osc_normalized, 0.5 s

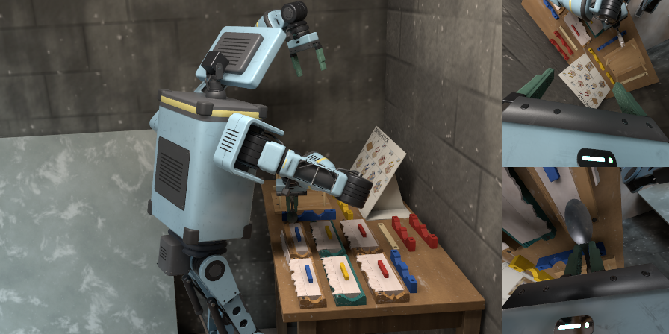R 282 -85 83, 15 19 -97, -79 61 0, 15. L 383 -82 589, 14 -25 -96, -13 96 -26, 110. Base. Camera -819 -1577 877, 50 81 -32, 84 -54 -5

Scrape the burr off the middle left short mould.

[0.502, -0.003, 0.009, 0.048, -0.039, -0.011, 1.00, 0.000, 0.000, 0.000, 0.000, 0.000, 0.000, -1.00, 0.000, 0.000, 0.000]
